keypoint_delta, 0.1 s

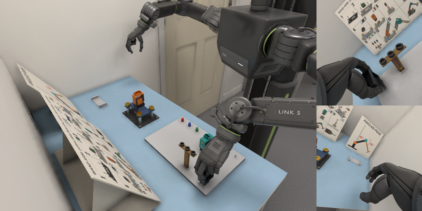R -131 344 999, 0 100 0, -96 1 -29, 35, tips 13 15 105, 20 63 105, 5 63 105, -9 34 55, -18 32 50. L 124 490 362, 0 100 0, 78 0 63, 38, tips 12 -13 104, 19 -64 105, 5 -64 105, -8 -34 50, -18 -33 45. Base. Camera 557, -2 57 82, 100 4 0

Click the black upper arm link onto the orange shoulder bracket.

R500500500504500501496500499t500500500i500500500m500500500r500500500l500500500 L498463502489499491512499509t501481496i499510499m500509498r500500499l500500499 B500500500
